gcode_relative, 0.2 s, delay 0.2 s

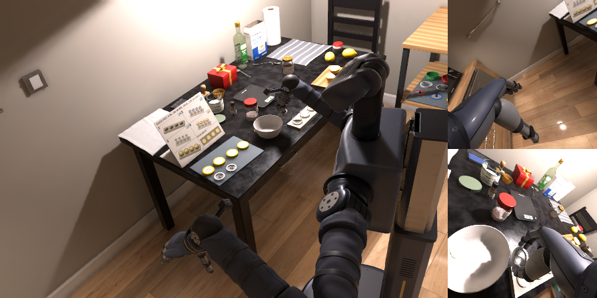R 466 -592 853, 1 0 -100, 56 -83 0, 43, tips 15 18 124, 24 76 125, 6 77 125, -10 40 64, -21 39 58. L 431 399 1028, 0 0 -100, -99 17 0, 96, tips 15 12 123, 21 -106 124, 4 -106 125, -13 -107 122, -28 -104 102. Base. Camera -2 895 1875, 38 -69 -61, -92 -37 -15

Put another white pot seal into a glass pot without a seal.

T1 G91 G1 X-25.4 Y-33.7 Z-0.3 A0.0 B0.0 C1.6 S42.4
